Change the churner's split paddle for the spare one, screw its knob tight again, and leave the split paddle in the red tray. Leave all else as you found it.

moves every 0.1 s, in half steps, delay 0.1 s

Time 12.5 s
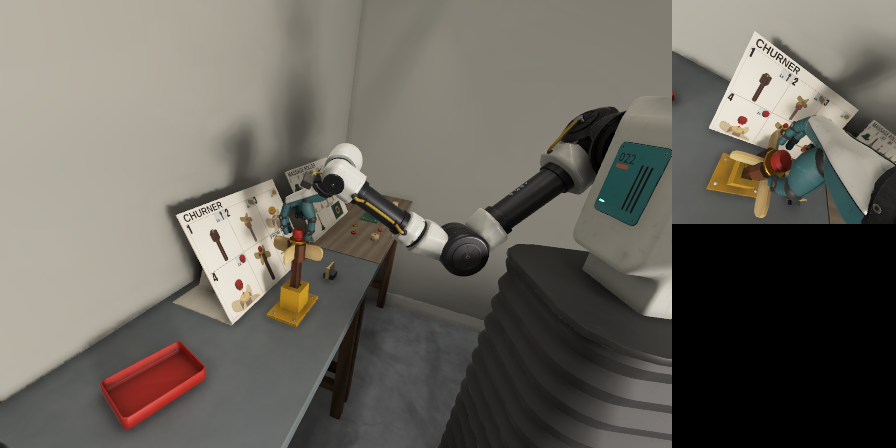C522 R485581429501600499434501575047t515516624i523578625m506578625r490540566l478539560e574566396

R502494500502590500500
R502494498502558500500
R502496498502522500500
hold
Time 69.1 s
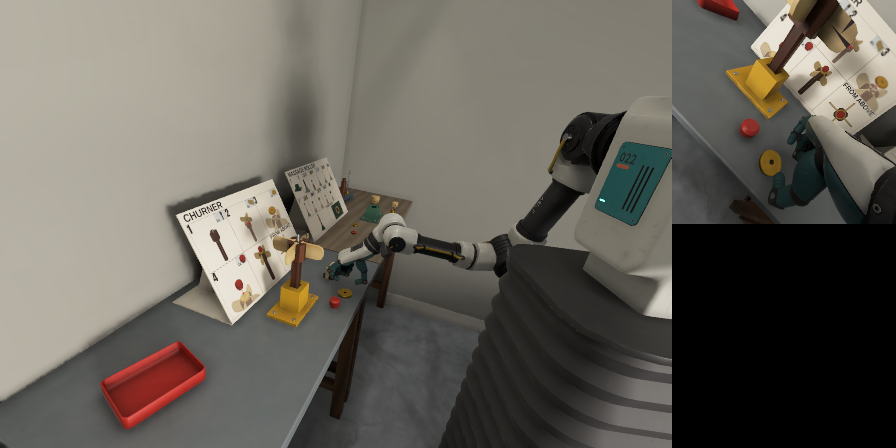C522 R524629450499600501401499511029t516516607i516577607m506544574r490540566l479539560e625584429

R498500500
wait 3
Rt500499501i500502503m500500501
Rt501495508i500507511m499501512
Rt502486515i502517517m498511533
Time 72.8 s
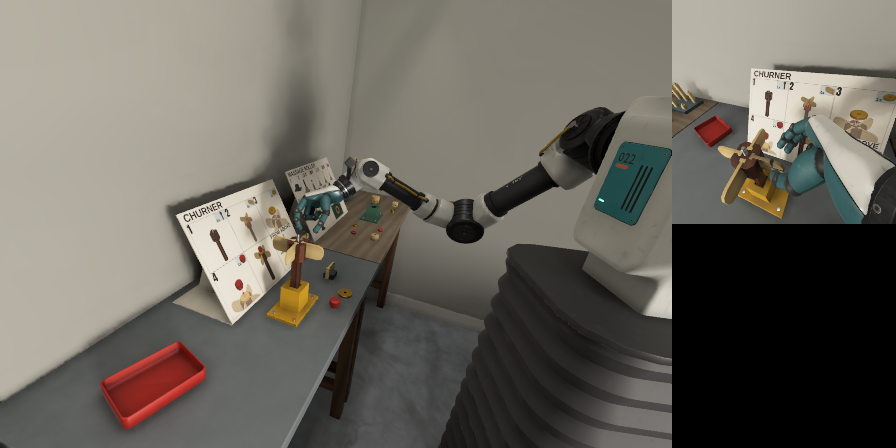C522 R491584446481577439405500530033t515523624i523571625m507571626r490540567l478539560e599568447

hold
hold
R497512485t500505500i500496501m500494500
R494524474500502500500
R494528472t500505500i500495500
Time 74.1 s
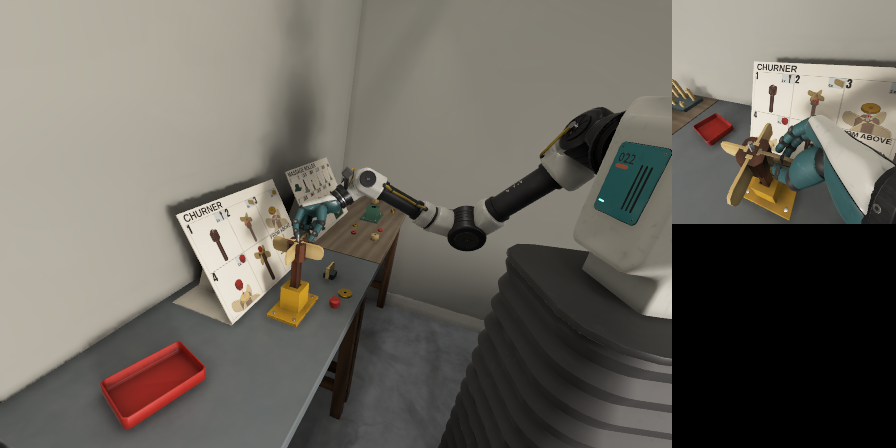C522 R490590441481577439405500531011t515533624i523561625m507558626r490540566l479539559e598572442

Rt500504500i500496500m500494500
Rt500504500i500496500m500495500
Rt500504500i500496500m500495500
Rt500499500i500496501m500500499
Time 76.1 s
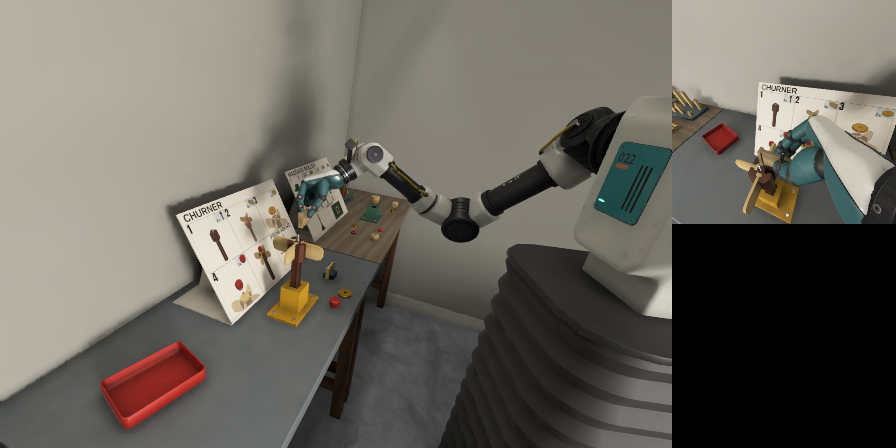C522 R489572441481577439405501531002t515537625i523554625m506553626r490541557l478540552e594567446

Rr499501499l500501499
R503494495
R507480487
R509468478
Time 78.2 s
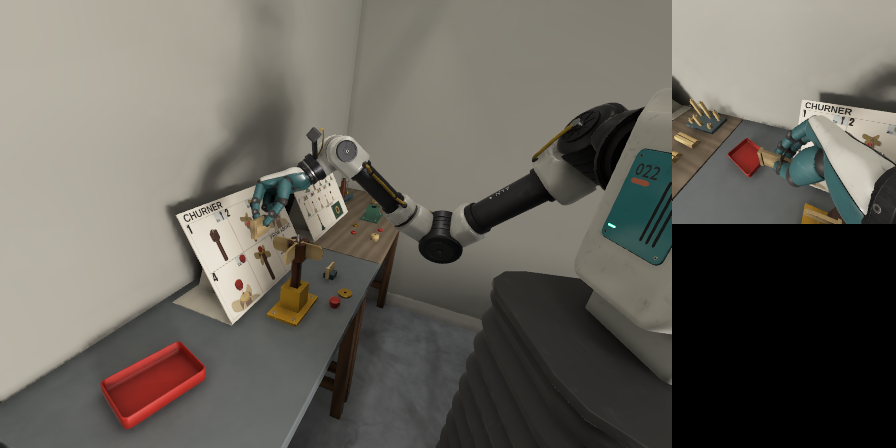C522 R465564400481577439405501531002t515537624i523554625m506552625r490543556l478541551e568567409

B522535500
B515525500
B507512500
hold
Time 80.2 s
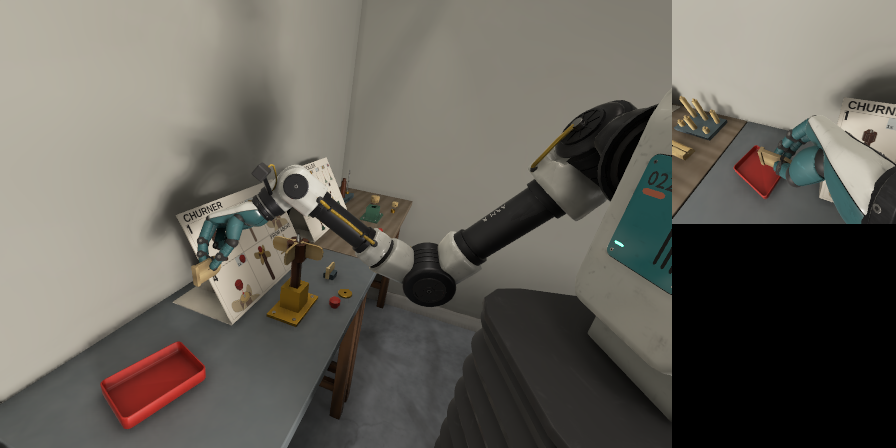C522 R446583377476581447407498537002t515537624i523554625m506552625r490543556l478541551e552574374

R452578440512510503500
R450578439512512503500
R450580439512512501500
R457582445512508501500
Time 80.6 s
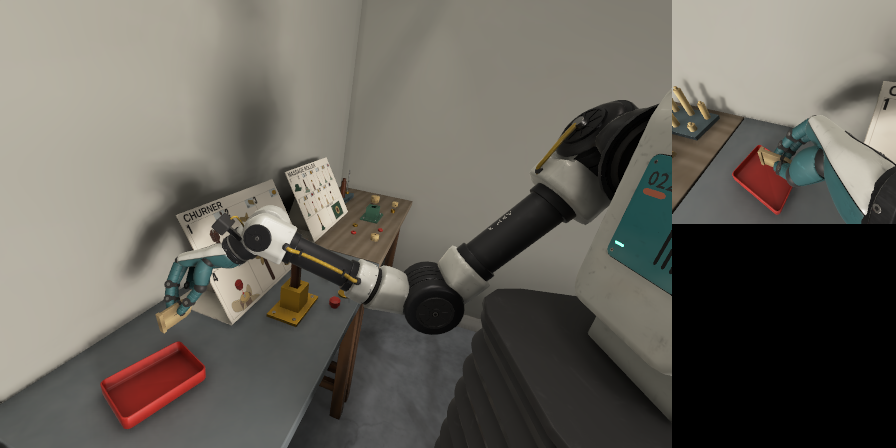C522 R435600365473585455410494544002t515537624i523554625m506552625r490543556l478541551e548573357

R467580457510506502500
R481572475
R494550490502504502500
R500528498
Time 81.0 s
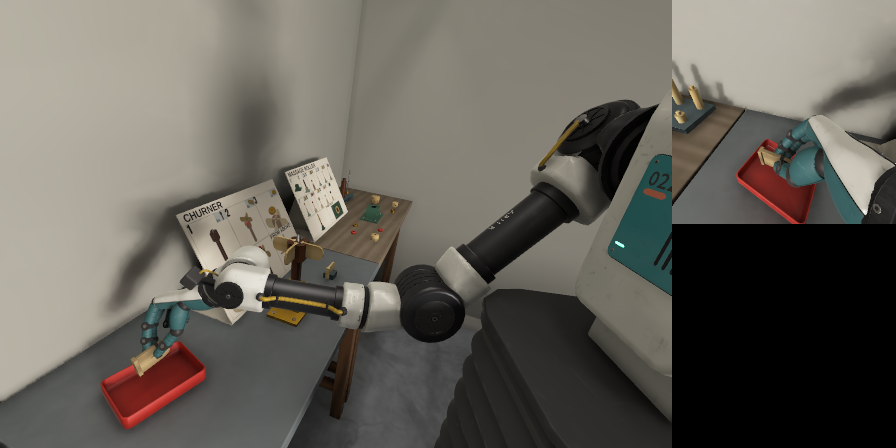C522 R430615359471587459411492546002t515537624i523554625m506552625r490543556l478541551e545570352

R502508498
hold
hold
R498516498500498498500
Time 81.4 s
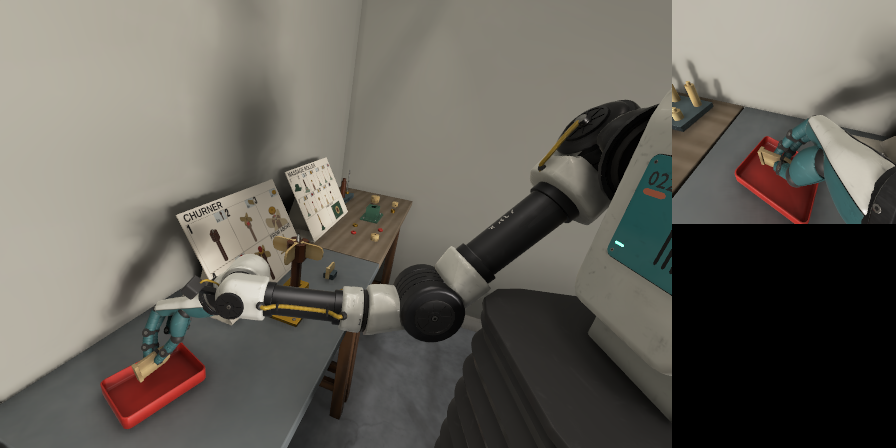C522 R430617359471586459412492546002t515537624i523554625m506552625r490543556l478541551e545570352

R497534497499496496500t498512496i500497499
R498544500499496496500
R500542500498496498500
R502534498
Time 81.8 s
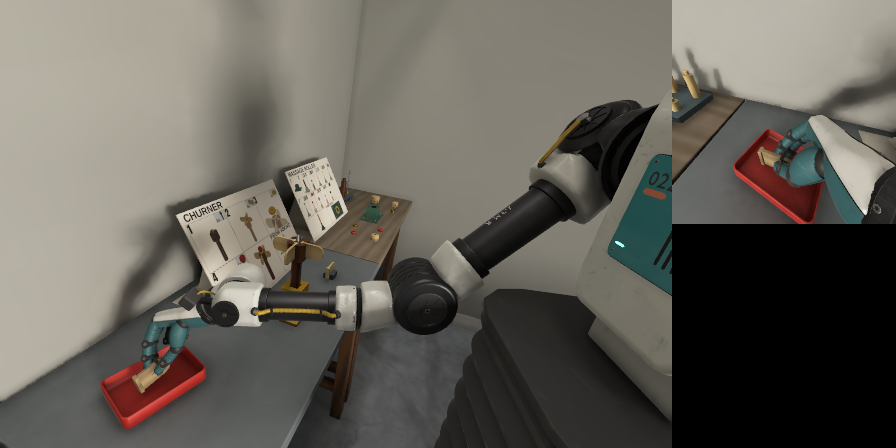C522 R430625359474587458410495544002t514537624i523554625m506552625r490543556l478541551e541567354

R500522498t499509497m499494497
R503510497t500503499i500499500m500498499
Rt500499500i500501500m500501500
Rt500497500i500503500m500503500
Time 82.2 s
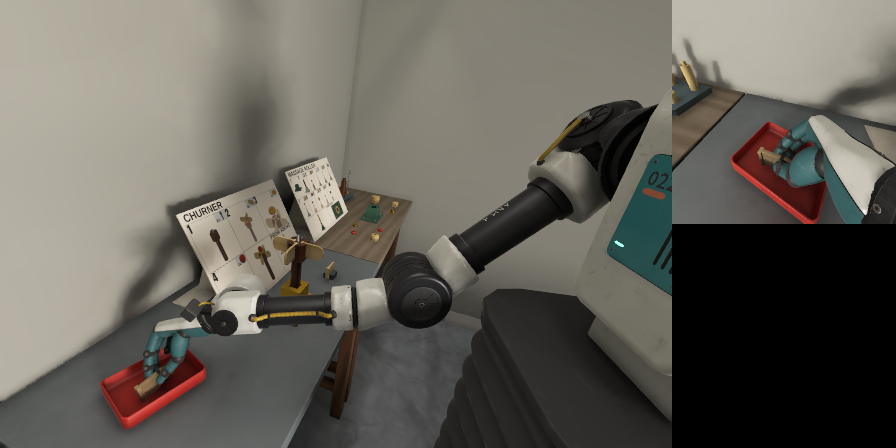C522 R430629359474587457410495543004t515535625i524555625m506553625r490543556l478541551e540566355

Rt500495500i500505500m500505500
Rt500491500i500510500m500513500r500498504l500499503
Rt500494500m500510500r500499504
Rt500497500r500498506l501498506
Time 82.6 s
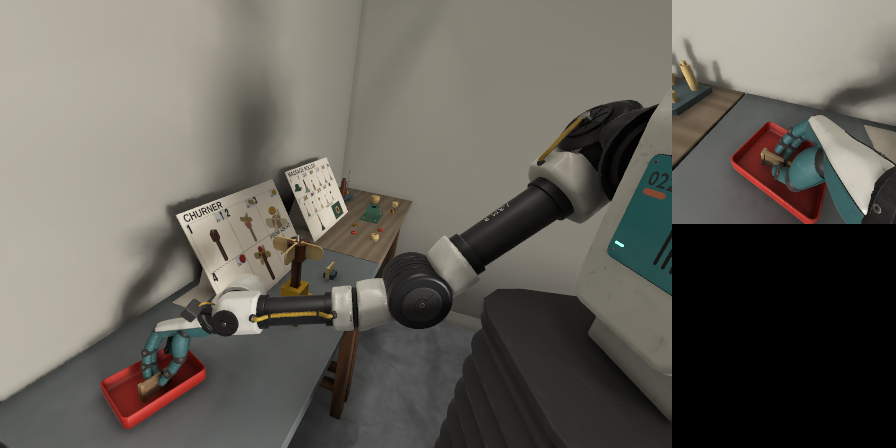C522 R430629359474587457410495543022t515528625i524564625m506564625r490542559l478540553e540566355

Rr500500504l501499503
Rr500500503
Rr500500502l500500502
Rt500501500r500500502l501499502
Rr500500502l500500502
Rl500500502
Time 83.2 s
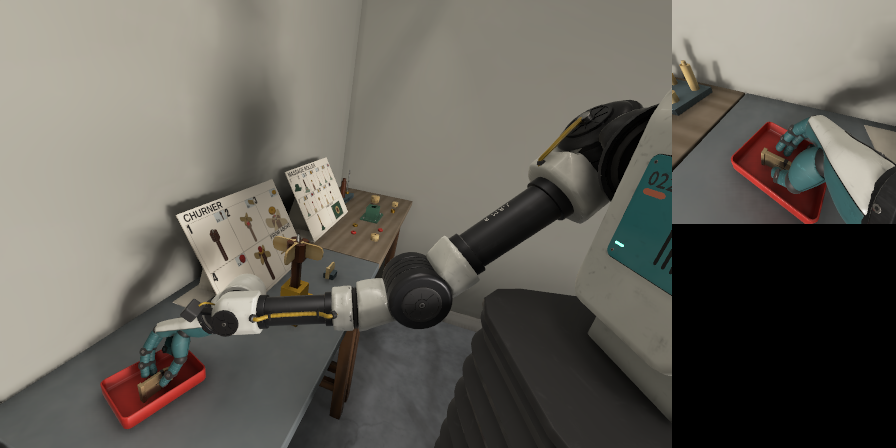C522 R430629359474587457410495543023t515528625i524566625m506565625r490541565l478539559e540566355

Rr500499501
R502494498t500495500i500505500m500506500r500499501
R504480501
R506460508
R512436519
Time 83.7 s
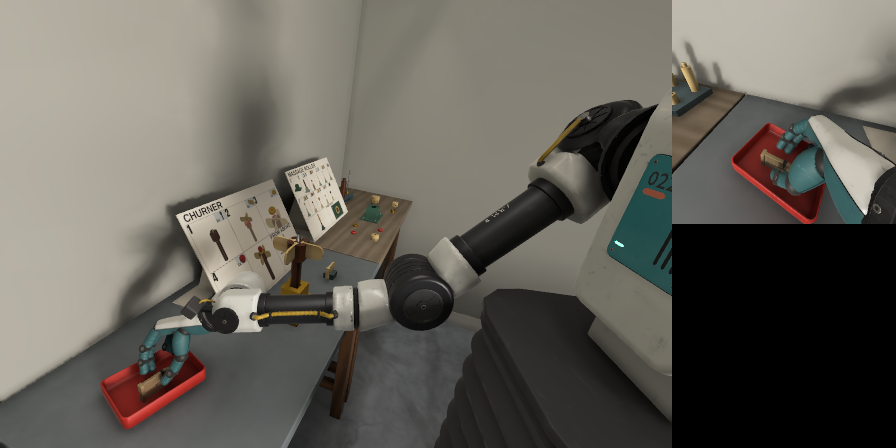C522 R430624360474587458410495543033t515523625i524570625m506571625r490540566l478539560e542568355

R521420532498500500500
R533418551496498499500
R542426569496496501500
R547432581496496501500
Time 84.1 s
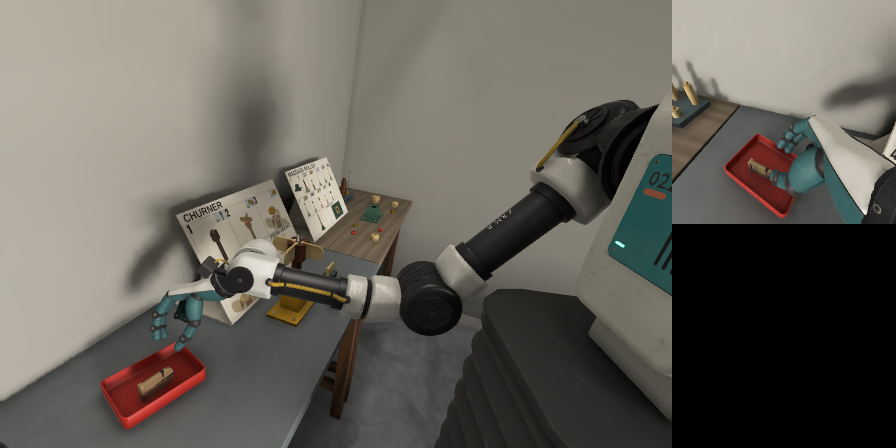C522 R436610370474586456410495543033t515523625i524571625m506571625r490540566l478539560e548573361

R550434585494496501500
R553436584494496501500
R554436584494496501500
R556440585494496499500
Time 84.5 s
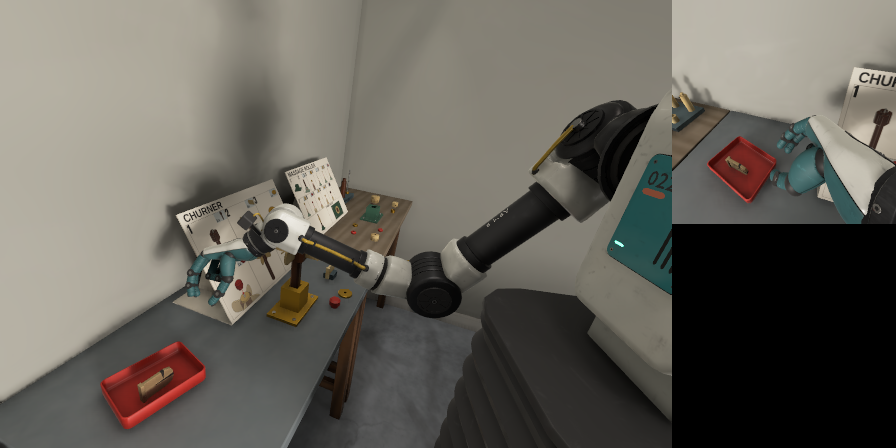C522 R447597388475584452409496541033t515523625i524571625m506571625r490540566l478539560e557575378

R556444585494496501500
R558446585494498501500
R562450586492498500500
R563452584492496500500
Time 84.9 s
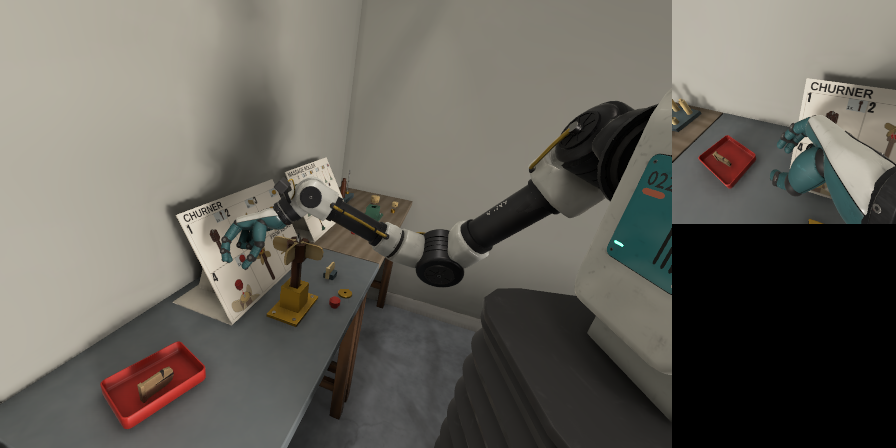C522 R459586406475582448408498540033t515523625i524571625m506571625r490540566l478539560e568570401

R565452585494496501500
R565452585496498501500
R564452587494498501500
R561454582494496501500
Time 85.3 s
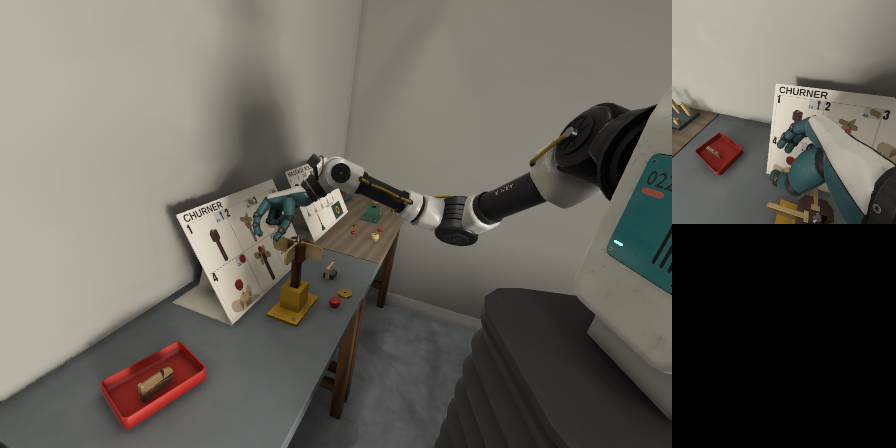C522 R472577424476579444407499538033t515523625i524571625m506571625r490540566l478539560e584554424

R558456579494496501500
R547466562
R533474543496500499500
R516484520498500500500
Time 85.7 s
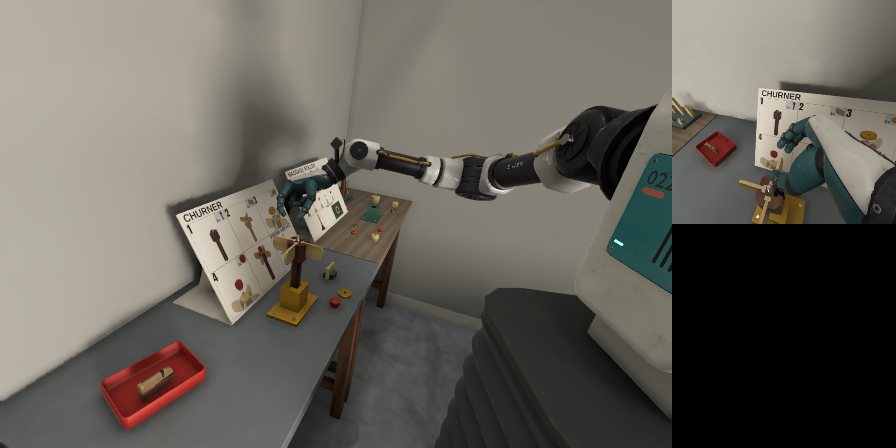C522 R482570438477577441407500536033t515523625i524571625m506571625r490540566l478539560e594532436

R505492505
hold
hold
hold
hold
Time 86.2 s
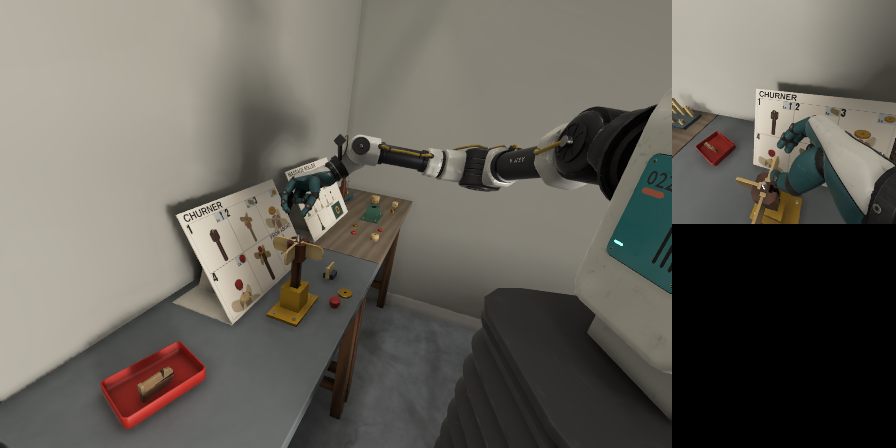C522 R482569439477577440407500536033t515523625i524571625m506571625r490540566l478539560e594531436

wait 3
B499499500
B497496500
B495491500
B492485500
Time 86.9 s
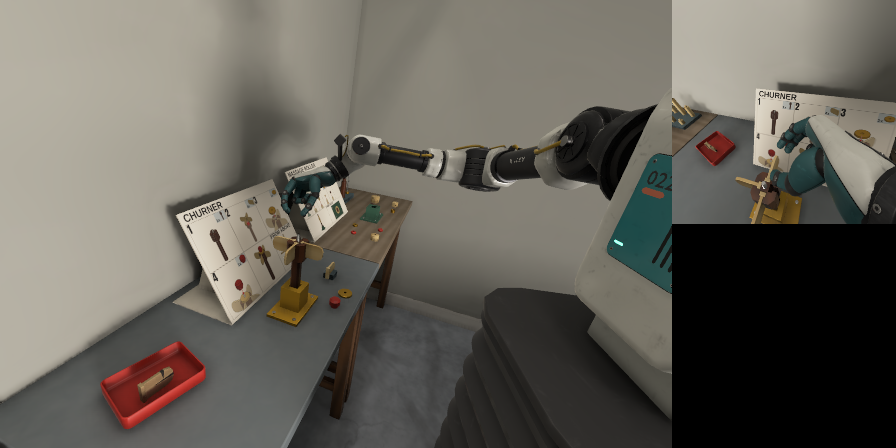C522 R483569440477577441407500536033t515523625i524571625m506571625r490540566l478539560e596531438

B488480500
B485477501
B483473501
B482470500
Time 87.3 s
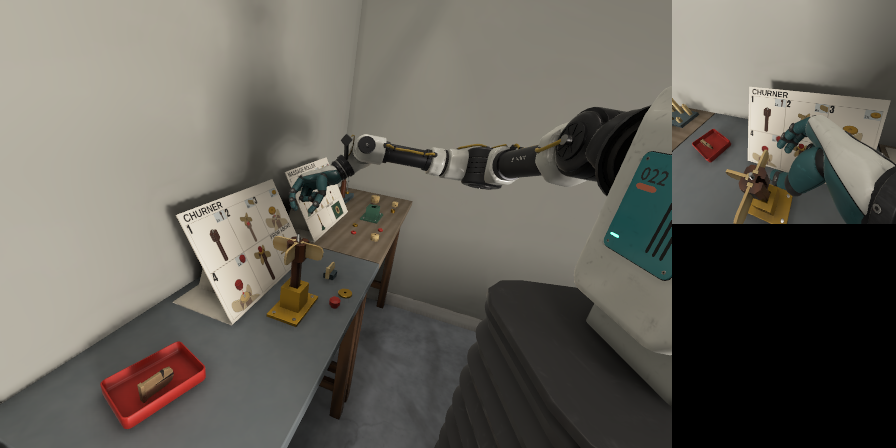C522 R490570450477577440407500536033t515523625i524571625m506571625r490540566l478539560e602531447

B481468500
B479466500
B479465500
B479466500
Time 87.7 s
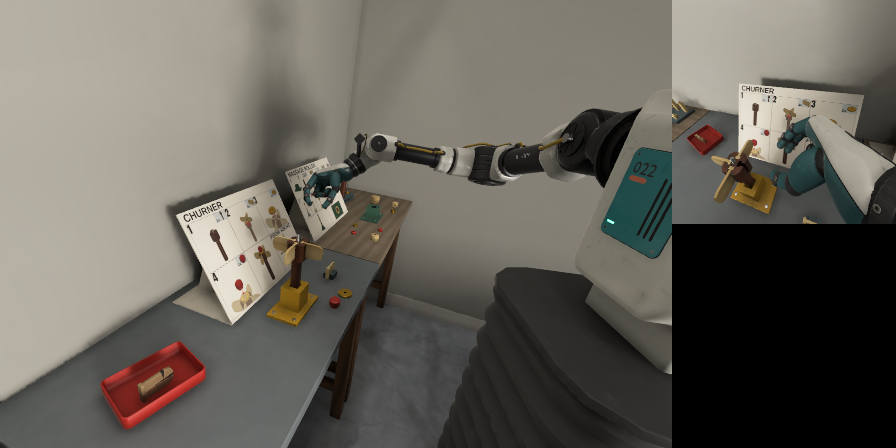C522 R498570461477577440407500536033t515523625i524571625m506571625r490540566l478539560e612531460

B480466501
R499496494 B480467501
B482470500
B483473500
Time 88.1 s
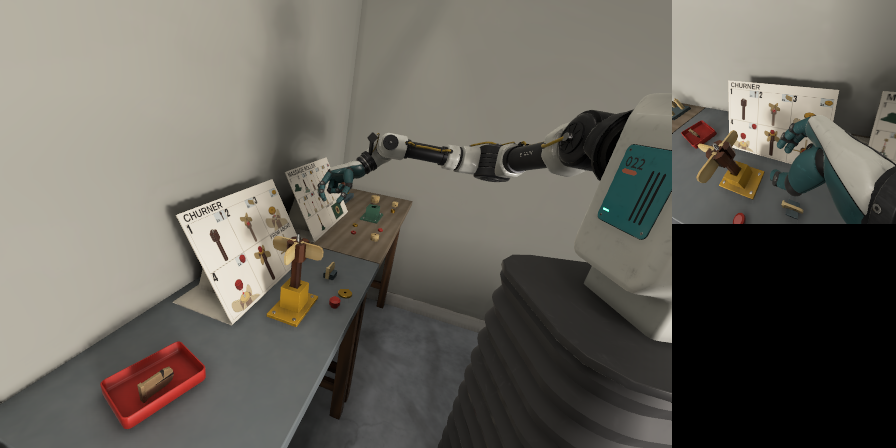C522 R508569474477577440407500536033t515523625i524571625m506571625r490540566l478539560e621531473

B486477500
B489481500
B492486500
B494491501
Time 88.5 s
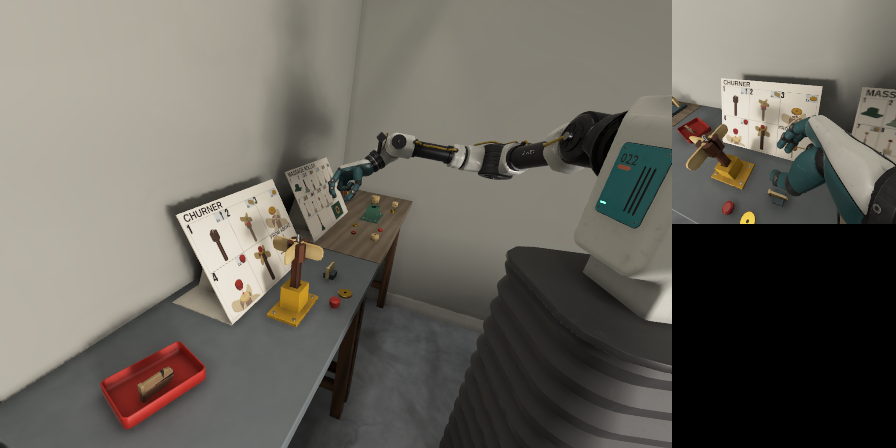C522 R515569483477577440407500536033t515523625i524571625m506571625r490540566l478539560e627531481

hold
hold
hold
hold
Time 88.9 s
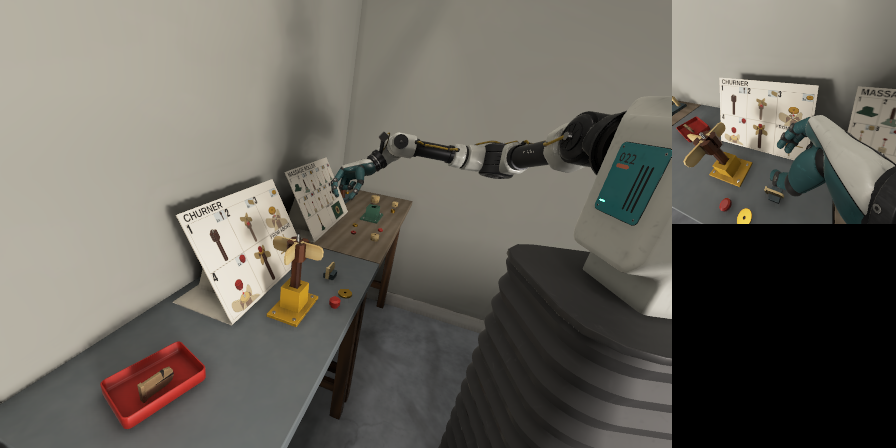C522 R515569484477577440407500536033t515523625i524571625m506571625r490540566l478539560e627531482

hold
hold
hold
hold
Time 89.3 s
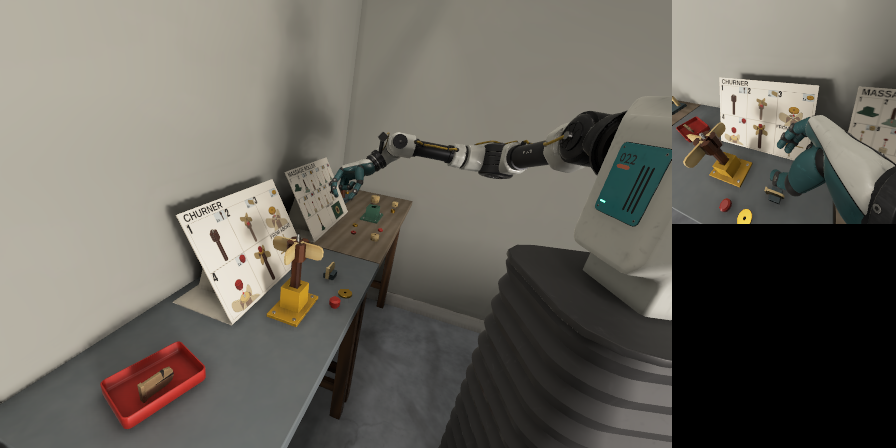C522 R515570484477577440407500536033t515523625i524571625m506571625r490540566l478539560e627531481

hold
R501518496
R501542496
R500572498
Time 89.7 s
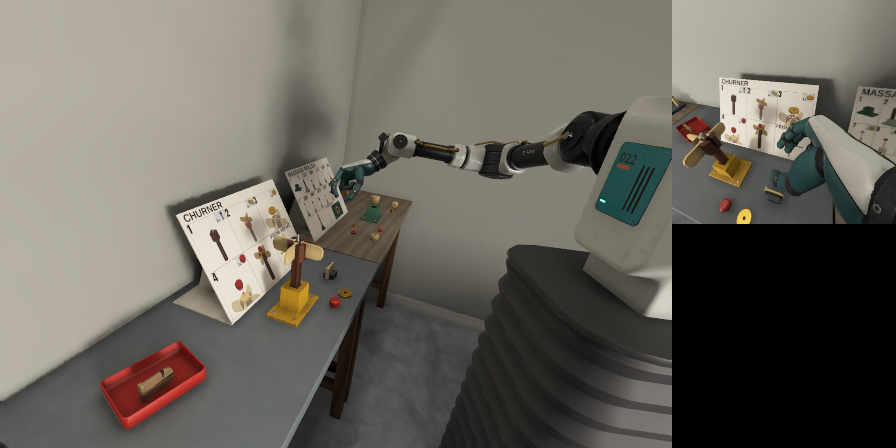C522 R515572484477577440407500536033t515523625i524571625m506571625r490540566l478539560e627534480

R500590500
R498604498500502500500
R499606496
R501608496
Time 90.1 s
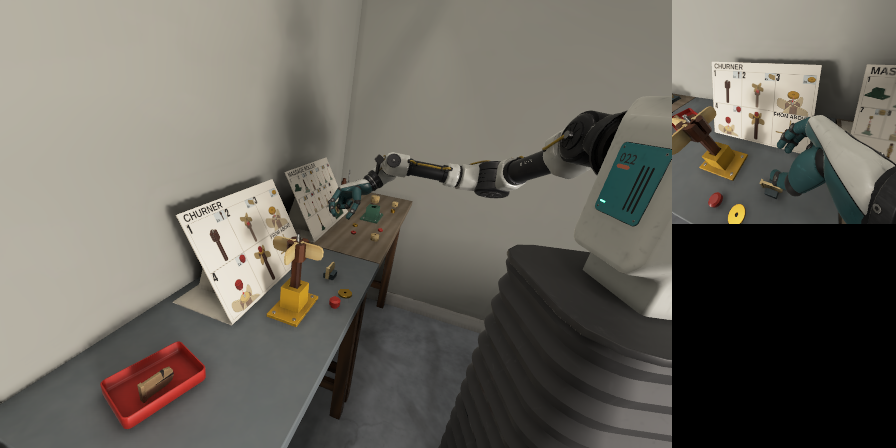C522 R515592484477577440407500536033t515523625i524571625m506571625r490540566l478539560e623550472

R501606496
R497600493
R497594487500502500500
R494572480
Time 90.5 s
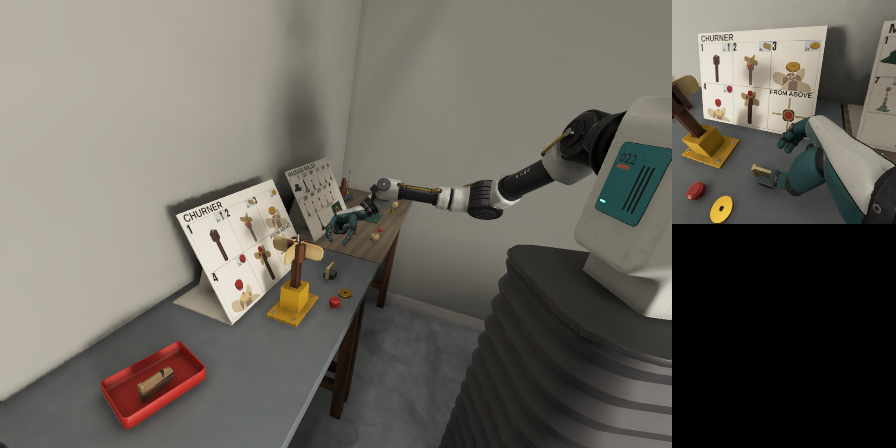C522 R515615483477577440407500536033t515523625i524571625m506571625r490540566l478539560e616561463

R495546478
R495518485
R499504494
hold
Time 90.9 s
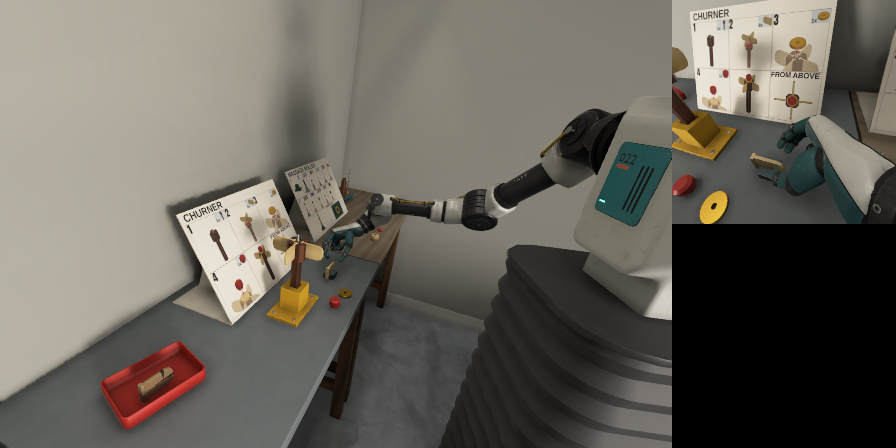C522 R514624480477576440407500537033t515523625i524571625m506571625r490540566l478539560e613564459

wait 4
R502496498
hold
hold
hold
R497510485t500506500i500496500m500496500
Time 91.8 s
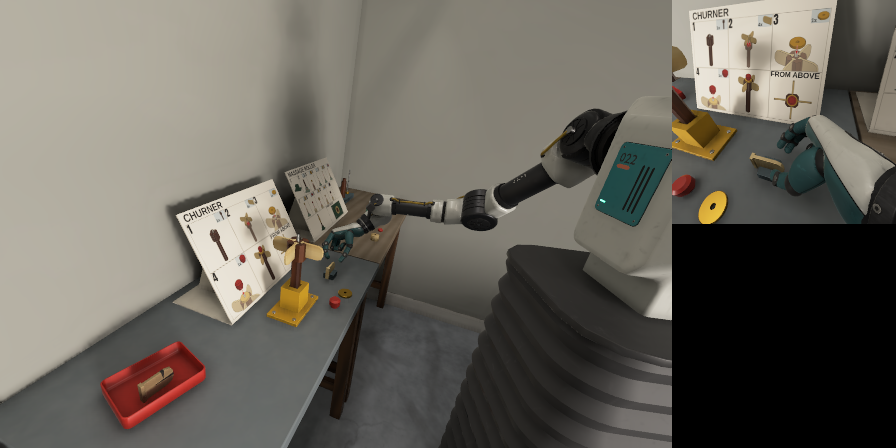C522 R514624480477577440407500537033t515523625i524570625m506571625r490540566l478539560e613563459

R491522475
R490524473i500496500m500496500
R492516480i500499500m500499500
R499508487t501506499i500498500m500498500r500500499l501500499
